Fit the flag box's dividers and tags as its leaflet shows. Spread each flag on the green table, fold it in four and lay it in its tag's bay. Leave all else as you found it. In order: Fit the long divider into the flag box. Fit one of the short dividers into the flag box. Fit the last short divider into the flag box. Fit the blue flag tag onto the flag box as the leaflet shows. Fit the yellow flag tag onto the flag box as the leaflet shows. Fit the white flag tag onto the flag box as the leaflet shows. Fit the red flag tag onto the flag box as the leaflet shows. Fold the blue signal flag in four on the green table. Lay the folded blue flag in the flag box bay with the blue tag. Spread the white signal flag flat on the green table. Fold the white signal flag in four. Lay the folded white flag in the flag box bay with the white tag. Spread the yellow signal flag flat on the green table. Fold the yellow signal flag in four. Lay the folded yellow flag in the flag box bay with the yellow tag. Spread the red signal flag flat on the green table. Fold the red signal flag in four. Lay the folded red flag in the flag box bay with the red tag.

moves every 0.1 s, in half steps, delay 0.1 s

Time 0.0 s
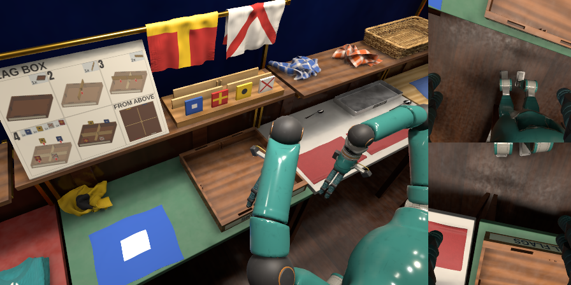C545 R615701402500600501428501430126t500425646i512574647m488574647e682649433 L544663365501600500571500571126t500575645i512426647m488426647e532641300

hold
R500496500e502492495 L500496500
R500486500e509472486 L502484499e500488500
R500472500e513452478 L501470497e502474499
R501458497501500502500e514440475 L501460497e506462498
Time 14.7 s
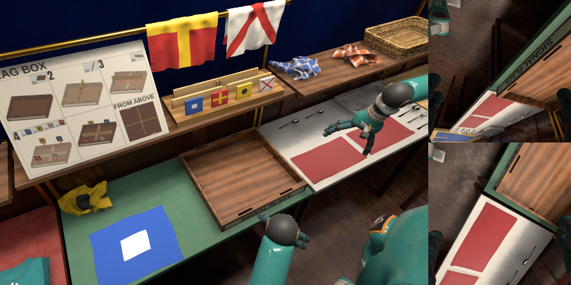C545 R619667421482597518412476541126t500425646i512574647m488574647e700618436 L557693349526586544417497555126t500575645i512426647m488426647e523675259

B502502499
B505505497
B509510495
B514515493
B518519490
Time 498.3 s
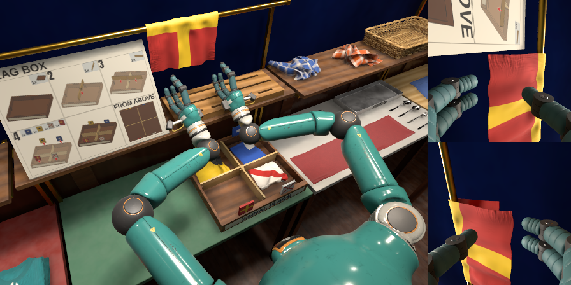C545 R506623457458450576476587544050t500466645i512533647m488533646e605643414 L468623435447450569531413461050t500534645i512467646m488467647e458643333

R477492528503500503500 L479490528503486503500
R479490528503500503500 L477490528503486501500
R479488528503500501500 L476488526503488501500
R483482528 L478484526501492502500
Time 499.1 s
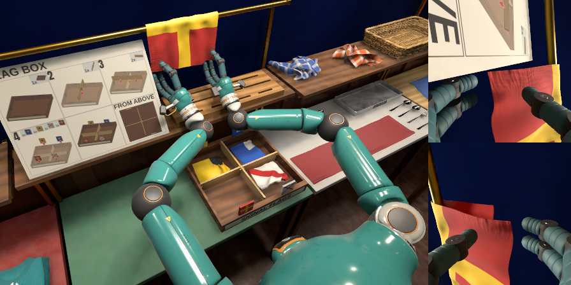C545 R498617468459447574474585546050t500466645i512533647m488533646e596643412 L458616446441447561537415462050t500534645i512467646m488467647e466643340

R497496508 L494494507
hold
hold
hold
R500498500t500505500i500495500m500496500 L500498500t500496500i500505500m500505500
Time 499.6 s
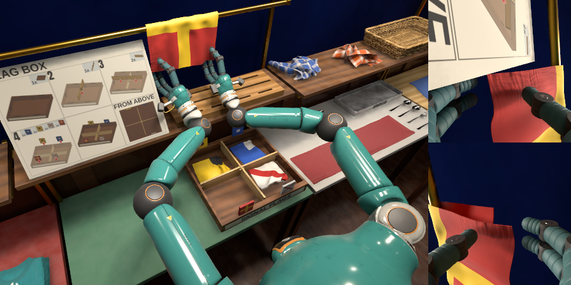C545 R497616469459447574474585546050t500466645i512533647m488533646e595643412 L457615446441447561537415462050t500534645i512467646m488467647e467643340

L500496500
Rt500505500i500495500m500496500 Lt500495500i500505500m500505500
Rt500505500i500495500m500496500 L498496501t500496500i500505500m500505500
Rt500505500i500495500m500496500 L498496501t500496500i500505500m500505500
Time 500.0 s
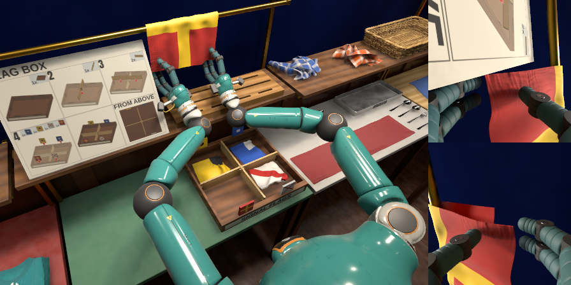C545 R497616469459447574474585546039t500472645i512527647m488529646e595643412 L457615446441447561537415462039t500529645i512473646m488473647e467642340

Rt500505500i500495500m500496500 L500496500t500496500i500505500m500505500
Rt500505500i500495500m500496500 Lt500496500i500505500m500505500
Rt500505500i500495500m500496500 Lt500496500i500505500m500505500
Rt500504500i500495500m500496500 Lt500496500i500505500m500505500
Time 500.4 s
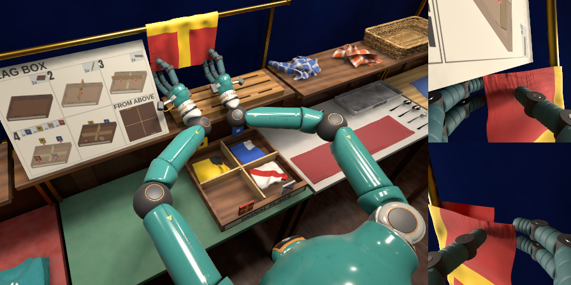C545 R497616469459447574474585546028t500478645i512521647m488524646e595643412 L457614446441447561537415462028t500524645i512479646m488479647e467642340

Rt500504500i500495500m500496500 Lt500496500i500505500m500505500
Rt500504500i500495500m500496500 Lt500496500i500505500m500505500
Rt500504500i500495500m500496500 Lt500496500i500505500m500505500
Rt500504500i500495500m500496500 Lt500496500i500505500m500505500
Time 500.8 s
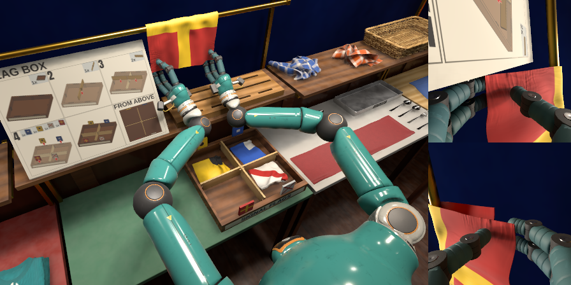C545 R497616469459447574474585546018t500483645i512516647m488519646e595643412 L457614446441447561537415462017t500519645i512485646m488484647e467642340

Rt500504500i500495500m500496500 Lt500496500i500505500m500505500
Rt500504500i500495500m500496500 Lt500496500i500505500m500505500
Rt500504500i500494499m500496500 Lt500496500i500505500m500505500
Rt500504500i500494499m500496500 Lt500496500i500505500m500505500
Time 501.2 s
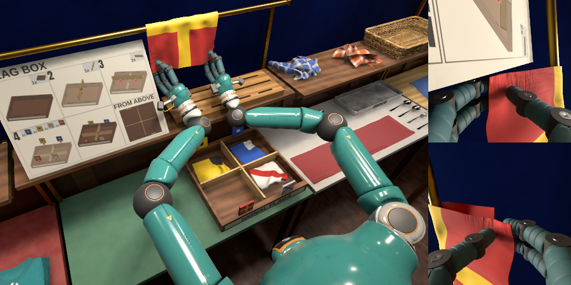C545 R497616469459447574474585546007t500488645i512510647m488515646e595643412 L457614446441447561537415462007t500515645i512490647m488490647e467642340

Rt500504500i500495500m500496500 Lt500496500i500505500m500505500
Rt500504500i500496500m500496500 Lt500496500i500505500m500505500
Rt500504500i500496500m500496500 Lt500496500i500505500m500505500
Rt500505500i500495500m500496500 Lt500495500i500505500m500506500
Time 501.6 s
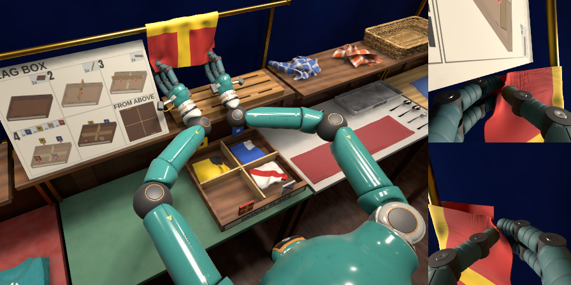C545 R497616469459447574474585546000t500492646i512505647m488510646e595643412 L457614446441447561537415462000t500511646i512495647m488495647e467642340

Rt500505500m500496500 Lt500495500
Rt500506499m500495500 Lt500496499i500504499
Rt500502499i500497499m500495500 Lt500494497i500506497m500506497
Rm500494499 Lt500489495i500510495m500510495
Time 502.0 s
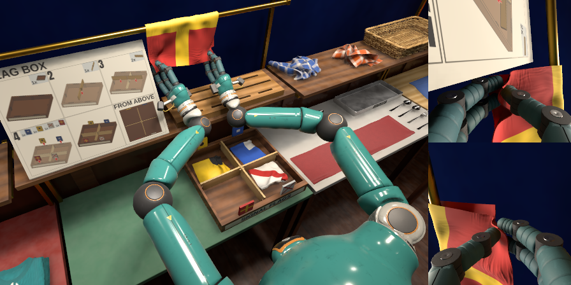C545 R497616469459447574474585546000t500492647i512506648m488507647e595643412 L457614447441447561537415462000t500510647i512496648m488497648e467642340

Rm500493499 Lt500486493i500512494m500512494
Rt500506498i500495498m500497499
Rt500510496i500492496m500495497 Lt500487494i500511495
Rt500514494i500489495m500492496
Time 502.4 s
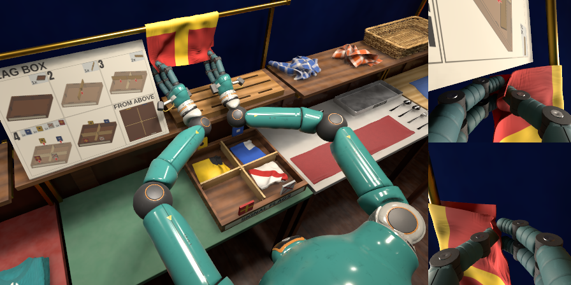C545 R497616469459447574474585546000t500492647i512505648m488506647e595643412 L457614447441447561537415462000t500509646i512498647m488497647e467642340

Rt500515493i500488494m500490495
hold
hold
Rm500491496
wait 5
R512496491 L513498490500502500500
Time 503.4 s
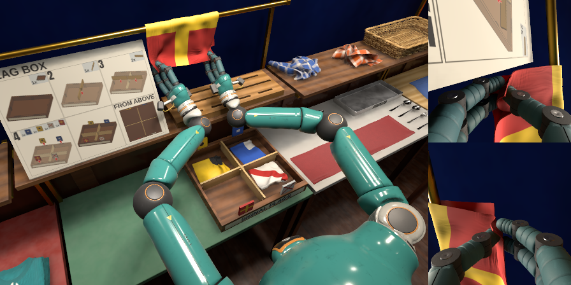C545 R497616469459447574474585546000t500493646i512505648m488506647e595643412 L457614446441447561537415462000t500509646i512498647m488497647e467642340

R526492484 L527494481500504500500
R539486474e543482505 L537490473502506499500
R543482468e549480505 L543486468500508500500
R544474464e548474503 L541480463499510498500
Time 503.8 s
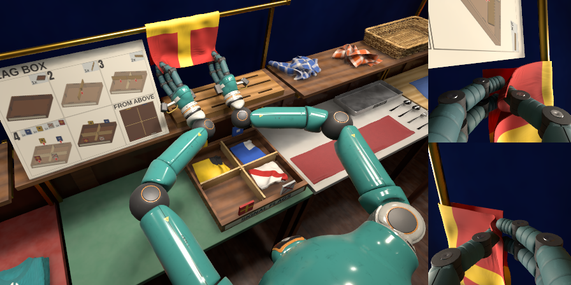C545 R504614465459447574474585546000t500493646i512505648m488506647e604640413 L463613442443447563536415461000t500509646i512498647m488497647e464640337

R541474463497500497500 L538476460497510497500
R540462459495498498500 L537466458497510497500e480468469
R540462459495500498500 L537464456495512498500e484464470
R538464460495500498500 L537464458494512496500
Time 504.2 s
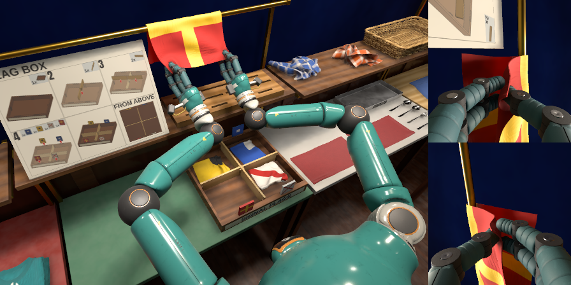C545 R512607456457450575475587543000t500493646i512505648m488506647e614633413 L472607434447450568531414460000t500509646i512498647m488497647e459634331

R536464460494500496500 L533466457494510496500
R533464457494500496500 L531464458494508496500
R529460454492500497500 L528460455494506496500
R527458453492500495500 L527458453493504494500
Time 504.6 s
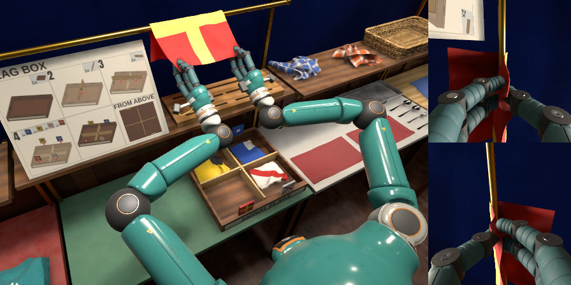C545 R520600447456455578478589540000t500493646i512504648m488506647e621627410 L479599424451455574525411463000t500509646i512498647m488497647e457628325

R528456455492500495500 L525458454492504495500
R526458456492500497500 L525458454492504495500
R526458456492500497500 L525458454492504495500
R525460454492500495500 L528458455493506494500e503462473
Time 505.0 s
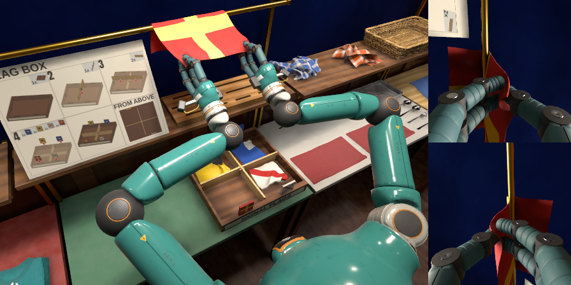C545 R527590437455462581481592533000t500493646i512504648m488506647e626620407 L485590413452462579520407468000t500509646i512498647m488497647e456621320

R527458453492500495500 L525458454493506494500
R527460453492500495500 L524460452492504495500
R529460452490500495500e517464476 L526462451490504495500
R527468449487500494500e516462475 L527468449486502492500
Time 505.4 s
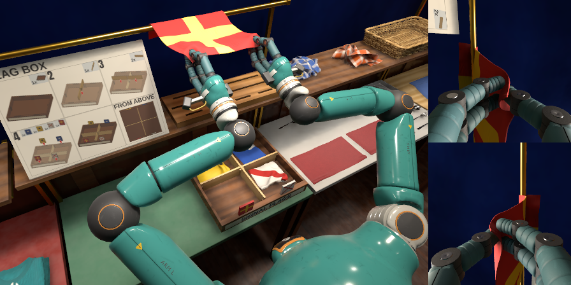C545 R532582428453468583485595528000t500493646i512504648m488506647e629613403 L490582404453468582516405473000t500509646i512498647m488497647e457613314

R526476445484500491500 L526474445486500491500
R525478448484500491500 L525478448486500491500
R523482455486500492500 L521484455486500492500
R518486463489500494500 L516486464489500494500
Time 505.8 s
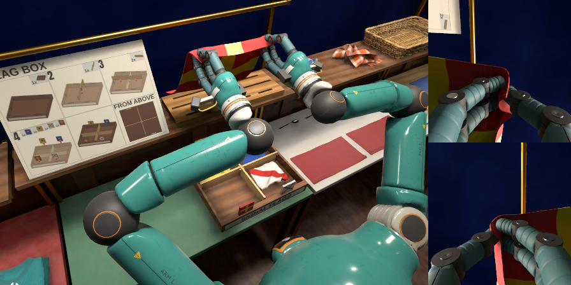C545 R537577417452480585490598517000t500493646i512504647m488506647e631606398 L496577393452480585510402483000t500509646i512498647m488497647e459607310

R513490473492500495500 L513490473492500495500
R508494486 L508494486
hold
hold
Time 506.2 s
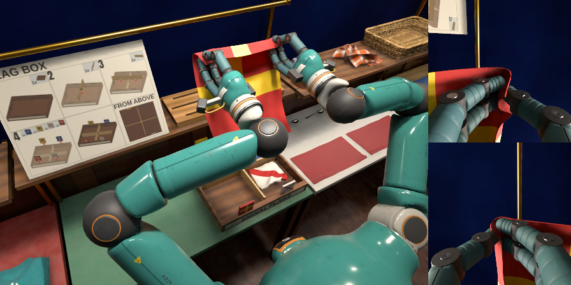C545 R540576412451486586493599512000t500493646i512504647m488506647e632604396 L498576388452486586507401488000t500509646i512498647m488497647e461605309

hold
hold
hold
hold
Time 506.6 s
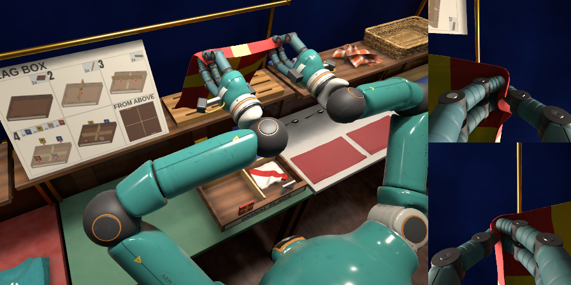C545 R540575412451486586493599512000t500493646i512504647m488506647e632604396 L498575388452486586507401487000t500509646i512498647m488497647e461605309

L500500500
hold
hold
hold
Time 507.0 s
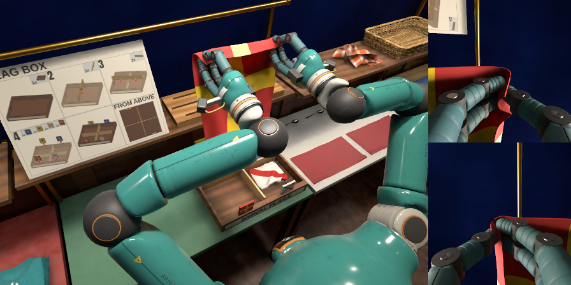C545 R540575412451486586493599512000t500493646i512504647m488506647e632604396 L498575388452486586507401487000t500509646i512498647m488497647e461605309

hold
hold
hold
hold
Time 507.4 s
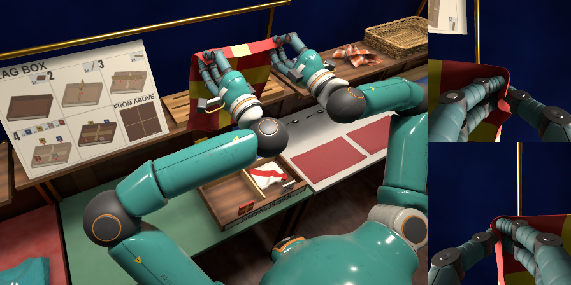C545 R540575412451486586493599512000t500493646i512504647m488506647e632604396 L498575388452486586507401487000t500509646i512498647m488497647e461605309

hold
hold
hold
hold
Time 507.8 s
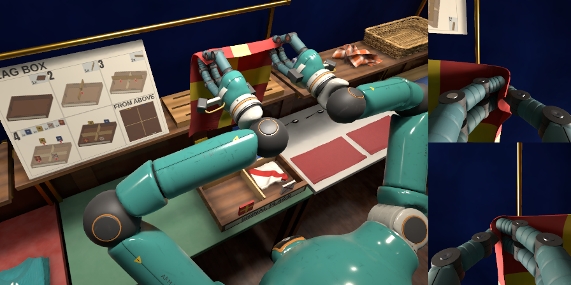C545 R540575412451486586493599512000t500493646i512504647m488506647e632604396 L498575388452486586507401487000t500509646i512498647m488497647e461605309

hold
hold
hold
hold
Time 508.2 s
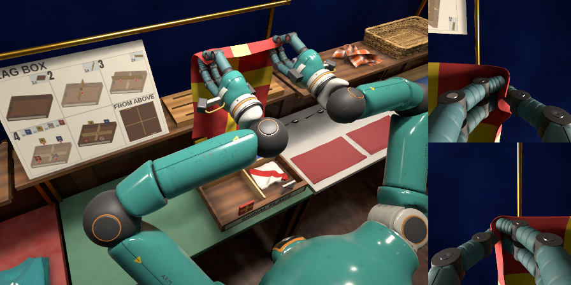C545 R540575412451486586493599512000t500493646i512504647m488506647e632604396 L498575388452486586507401487000t500509646i512498647m488497647e461605309

hold
hold
hold
hold
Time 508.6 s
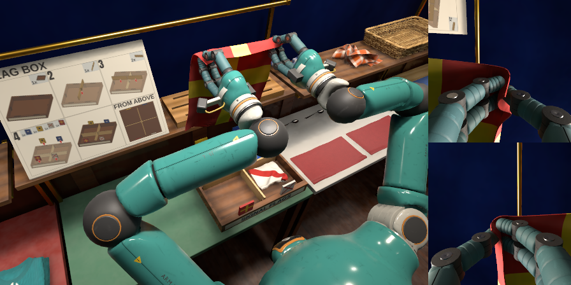C545 R540575412451486586493599512000t500493646i512504647m488506647e632604396 L498575388452486586507401487000t500509646i512498647m488497647e461605309

hold
hold
hold
hold
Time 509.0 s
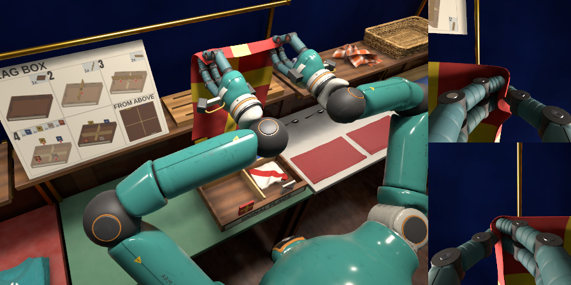C545 R540575412451486586493599512000t500493646i512504647m488506647e632604396 L498575388452486586507401487000t500509646i512498647m488497647e461605309

hold
hold
hold
hold
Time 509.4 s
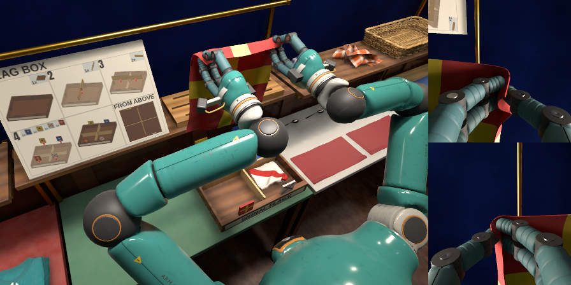C545 R540575412451486586493599512000t500493646i512504647m488506647e632604396 L498575388452486586507401487000t500509646i512498647m488497647e461605309

hold
hold
hold
hold
